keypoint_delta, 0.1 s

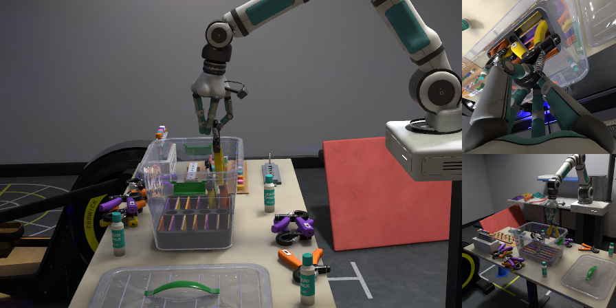R -81 400 1773, -19 98 3, -98 -19 -5, 12, tips 0 -27 146, 5 -6 150, 4 5 150, -7 5 151, -7 -6 148. Base. Camera 718, -1 26 97, 100 3 0

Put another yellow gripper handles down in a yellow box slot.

R499540499492498502516503504t500503500i493507496m493493496r509492495l505506496 B500500500
